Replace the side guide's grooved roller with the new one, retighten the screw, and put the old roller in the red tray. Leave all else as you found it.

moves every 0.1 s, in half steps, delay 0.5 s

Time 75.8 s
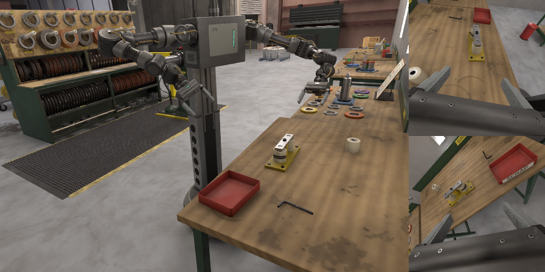C523 R498582523564567462429534438110e396508554 L634599570446560441430507571110e658542671

hold
B500500497
B500500490
B500500479
R498500500 B500500469
R496500499 L496498497 B500500459
B500500450
R496500499 L496500498 B500500442
B500500435
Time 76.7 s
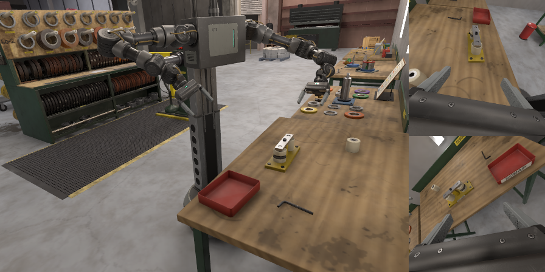C523 R497582523564567462428534439110e394508555 L633600569445560441431507572110e658542670

R498500502 L498500500 B500500428
B500500423
B500500420
B500500417
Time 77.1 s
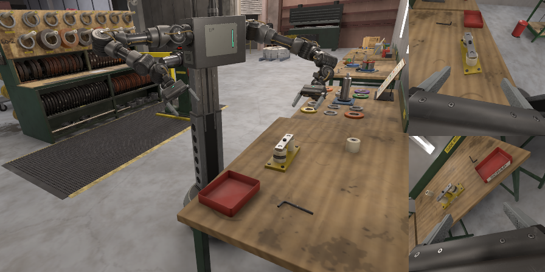C523 R477582526558567454421534449110e382508569 L618599553438560449441507580110e657542653

B500500417
B500500417
B500500419
B500500423
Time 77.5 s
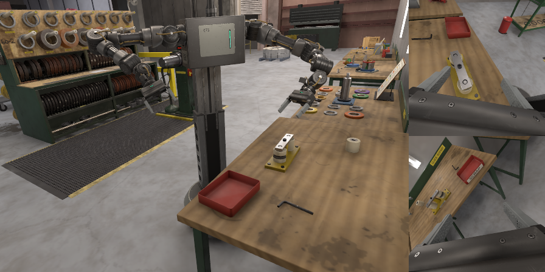C523 R448582536547567442412534467110e365508597 L591600532429560463459507591110e651543623

B500500427
B500500433
B500500439
B500500447
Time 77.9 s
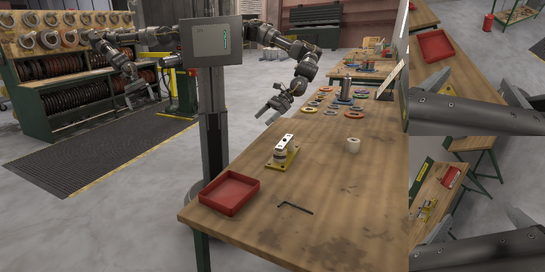C523 R418582555532567433407534489110e352508634 L556600517422560482482507598110e636543590

L503500500 B500500457
B500500466
R503498497 B500500476
L504500499 B500500487
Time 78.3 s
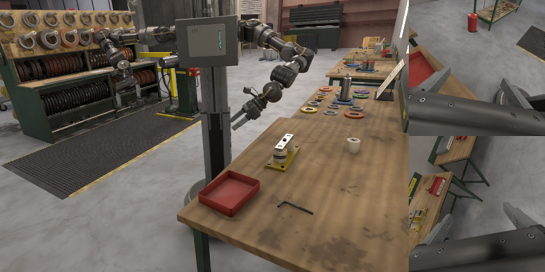C523 R397582577517567427406534509110e348508669 L524599510420560498503507600110e616542565

R503500497 B501500495
L504500499 B506500500
R501500499 B514500501
B523500501
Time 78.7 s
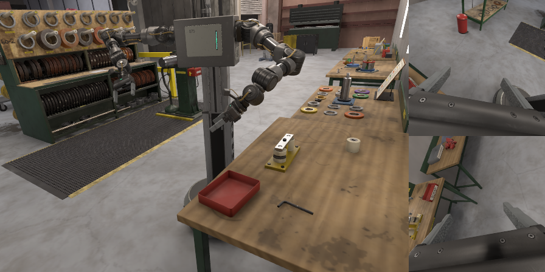C523 R386582591509567426408534520110e350508690 L505599510420560508515507599110e602542552

B531500500
B539500500
B546500500
B551500500
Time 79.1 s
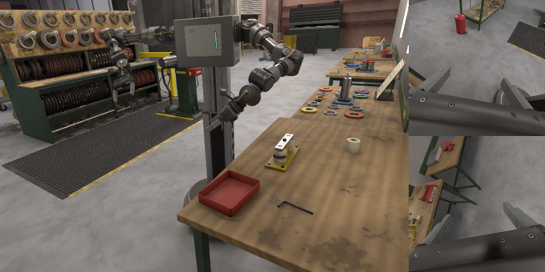C523 R385582592507566426409534521110e350508693 L503599510420560509516507598110e599542549

B557500499
B562500499
B566500500
B571500500
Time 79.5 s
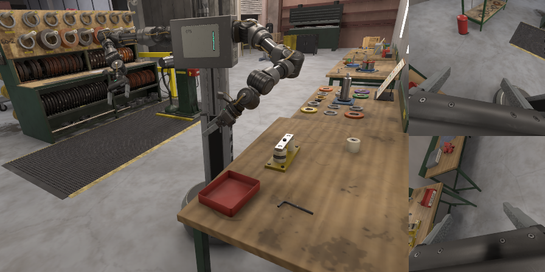C523 R381582578507566426408534521110e347508681 L498599495420560509516507598110e595542537

B571500499
B572500499
B573500500
B574500500
